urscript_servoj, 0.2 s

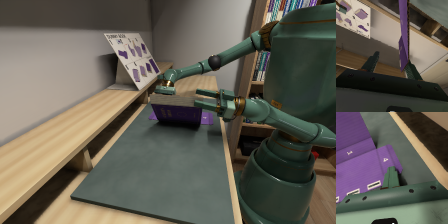R joints 60 31 -54 54 -92 57 -80, 666 -187 33, 41 69 -60, 85 -52 0, 0. L joints 8 1 -21 112 -6 -14 26, 548 67 174, 93 -32 17, 36 91 -22, 68. Torso joints 313. Base. Camera 737 589 384, -13 -89 -44, -99 15 -1
servoj([1.0501, 0.5384, -0.9428, 0.9443, -1.5990, 0.9945, -1.3961]) # right
rq_move(255) # right
servoj([0.1348, 0.0110, -0.3676, 1.9561, -0.1068, -0.2362, 0.4459]) # left
rq_move(96) # left
set_torso([0.313])
set_base([0.000, 0.000, 0.0000])

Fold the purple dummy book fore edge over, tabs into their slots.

servoj([1.0511, 0.5272, -0.9529, 0.9232, -1.6065, 0.9970, -1.3997]) # right
servoj([0.1247, -0.0309, -0.3505, 1.9368, 0.0398, -0.1859, 0.2037]) # left
rq_move(97) # left
set_base([0.000, 0.000, -0.0001])
